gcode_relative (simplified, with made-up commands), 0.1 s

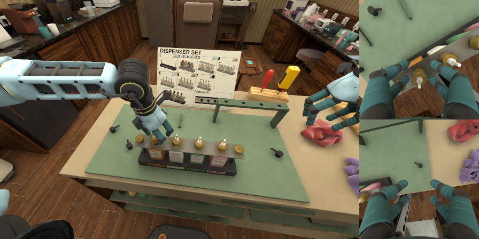R 441 -352 258, 0 0 -100, -16 -99 0, 43, tips 18 -30 131, 19 30 131, -19 30 131, -19 -30 131. L 396 119 169, 13 -8 -99, -52 -86 0, 41, tips 19 29 131, 19 -28 131, -19 -29 131, -19 29 131. Base. Camera 131 9 546, 66 9 -74, 13 -99 0

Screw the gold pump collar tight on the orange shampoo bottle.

T1 G91 G1 X0.0 Y0.0 Z0.0 A0.0 B0.0 C0.0 S43.3
T2 G91 G1 X0.4 Y3.7 Z0.0 A0.2 B-0.1 C11.7 S40.9
